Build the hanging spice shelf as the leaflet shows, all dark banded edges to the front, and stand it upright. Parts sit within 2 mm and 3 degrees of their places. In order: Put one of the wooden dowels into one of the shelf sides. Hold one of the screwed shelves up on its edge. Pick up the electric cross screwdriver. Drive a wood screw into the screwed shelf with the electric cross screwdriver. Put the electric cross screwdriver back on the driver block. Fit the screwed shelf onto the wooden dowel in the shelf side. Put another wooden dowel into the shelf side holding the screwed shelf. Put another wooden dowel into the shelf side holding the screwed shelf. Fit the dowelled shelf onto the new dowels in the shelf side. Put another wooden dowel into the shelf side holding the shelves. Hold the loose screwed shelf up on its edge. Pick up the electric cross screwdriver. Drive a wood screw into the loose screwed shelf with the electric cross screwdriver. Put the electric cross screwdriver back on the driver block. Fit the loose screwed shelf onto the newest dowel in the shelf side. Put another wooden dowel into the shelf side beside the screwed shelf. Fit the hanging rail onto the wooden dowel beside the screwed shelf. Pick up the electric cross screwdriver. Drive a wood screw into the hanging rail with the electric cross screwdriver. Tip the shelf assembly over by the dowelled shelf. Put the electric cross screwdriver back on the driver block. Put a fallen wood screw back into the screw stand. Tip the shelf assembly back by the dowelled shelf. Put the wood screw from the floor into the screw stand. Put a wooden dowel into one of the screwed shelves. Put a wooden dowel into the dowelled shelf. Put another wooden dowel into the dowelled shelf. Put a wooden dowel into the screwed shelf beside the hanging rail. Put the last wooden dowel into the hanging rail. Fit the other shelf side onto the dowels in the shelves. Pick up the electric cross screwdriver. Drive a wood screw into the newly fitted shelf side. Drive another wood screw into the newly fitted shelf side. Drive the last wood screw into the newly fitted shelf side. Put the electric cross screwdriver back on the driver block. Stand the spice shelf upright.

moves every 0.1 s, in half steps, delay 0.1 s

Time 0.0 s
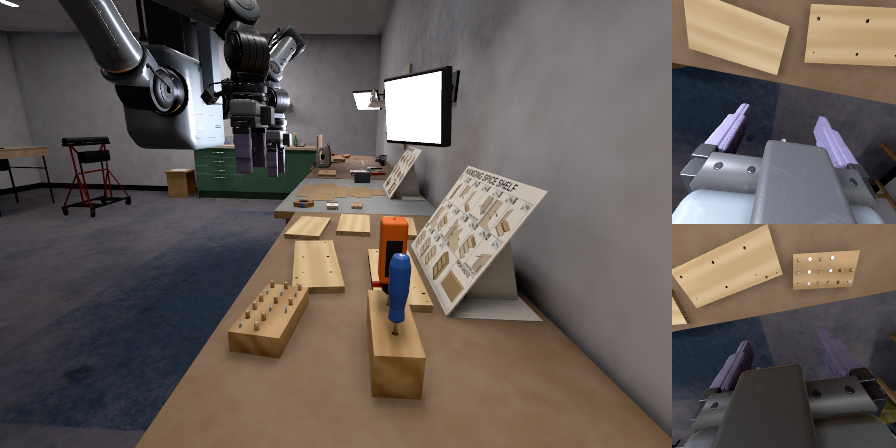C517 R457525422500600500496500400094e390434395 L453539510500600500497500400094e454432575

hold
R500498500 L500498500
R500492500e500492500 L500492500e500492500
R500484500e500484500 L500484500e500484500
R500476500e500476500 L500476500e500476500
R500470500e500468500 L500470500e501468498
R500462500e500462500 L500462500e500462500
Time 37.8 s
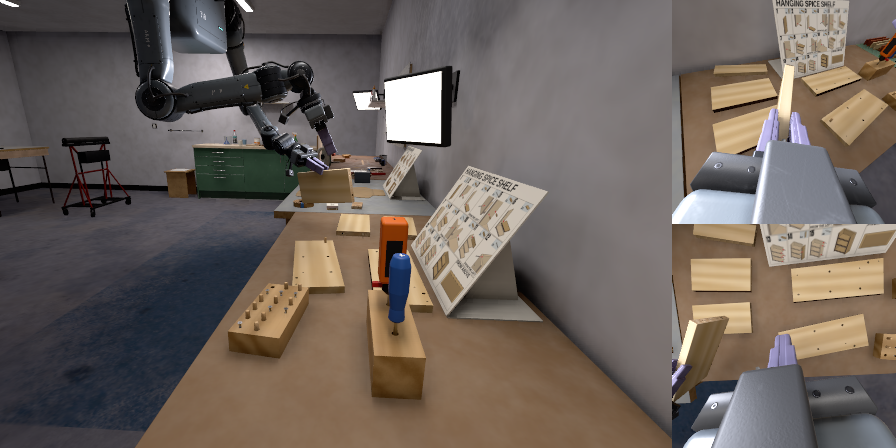C517 R496521490542591503506500400000e386489476 L485544552571543445437504422017e399477645

L454554485507528514500
L461552488507524512500
L472550489505516509500
L487544494502508505500
L493526497501504503500
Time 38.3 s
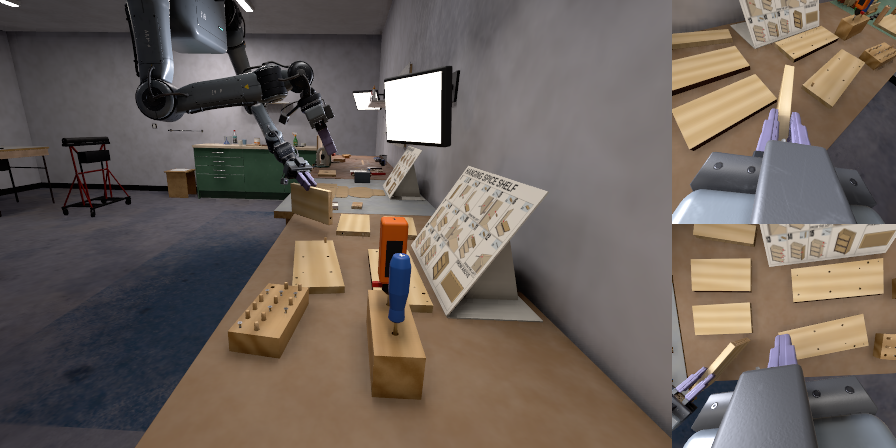C517 R497521490542591503506500400000e386489475 L476559549555553435423500436018e403477644

hold
hold
L502498501
hold
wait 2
L500510500499500502500e509500495
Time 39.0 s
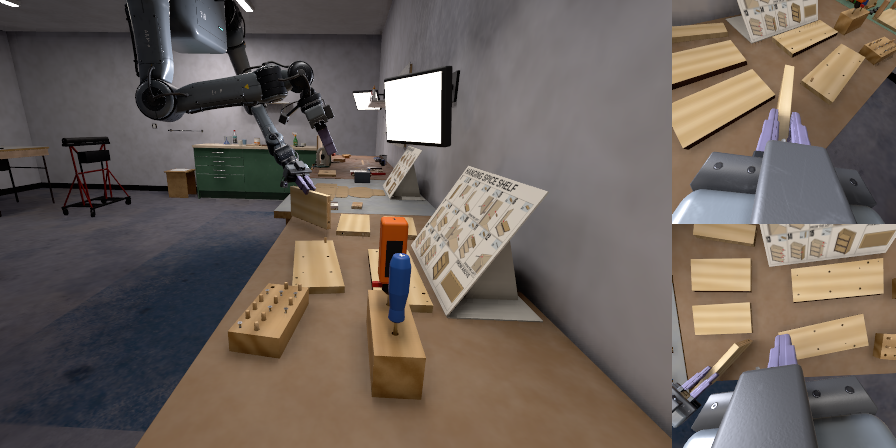C517 R497521490542591503506500400000e386489475 L476560549554553435423500436018e403477644

L500520500
R501500498 L500522500
L498518499499500502500
L500512500
L502508501
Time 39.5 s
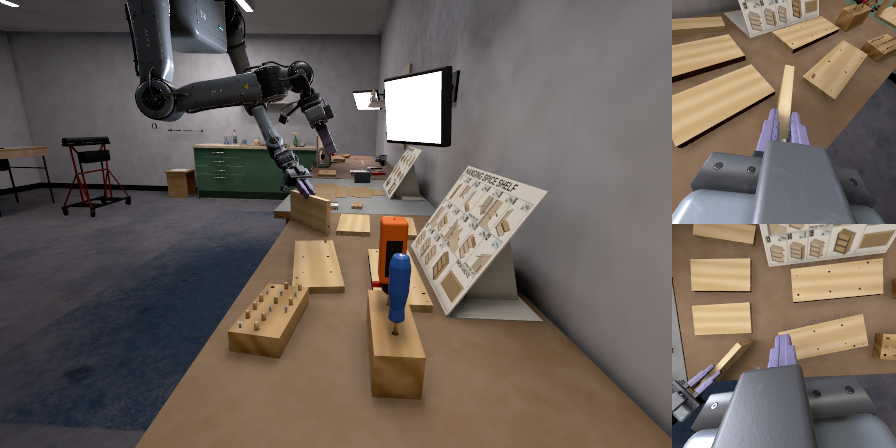C517 R497521490542591503506500400000e386488476 L476565549553554435423499436018e405478641

hold
hold
hold
L499504502500500500528
hold
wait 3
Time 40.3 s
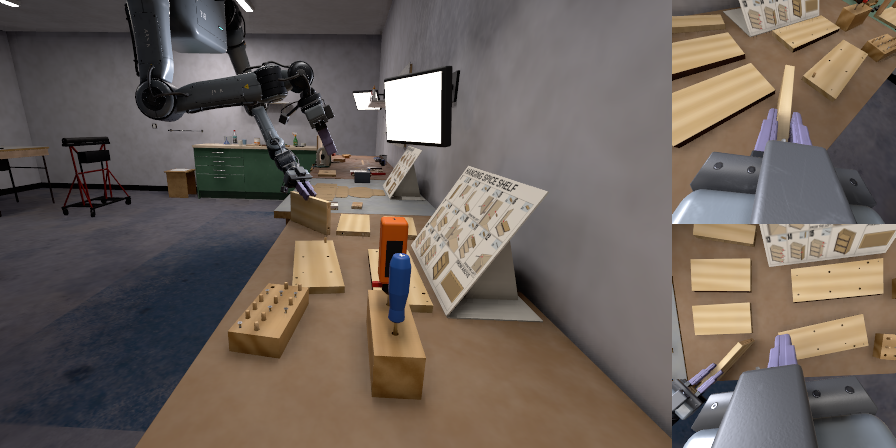C517 R497521490542591503506500400000e386488476 L476565549553554434423499436035e405478641

hold
hold
hold
L500498500506500505500
L500498500517500515500
L500498500527500522500
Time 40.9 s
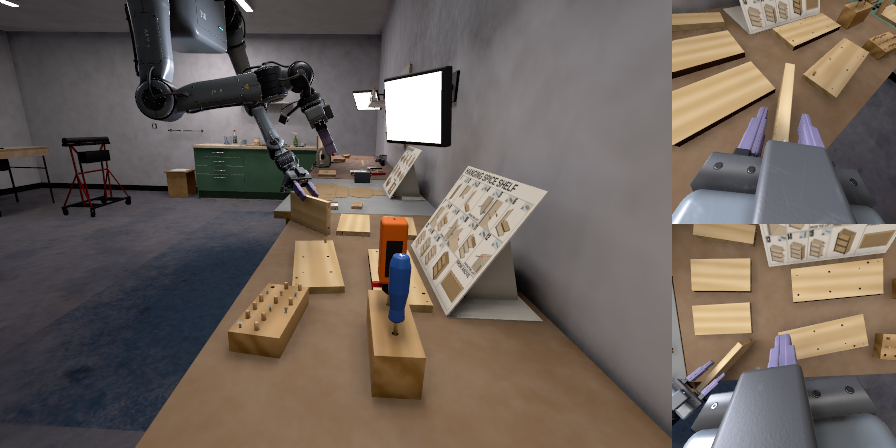C517 R497521490542591503506500400000e386488476 L476565549551558437423499436046e406477642

L499498502529500523500
L497498501528500524500
L497498501530500525500
L500498500530500525500
L497498501528500524500
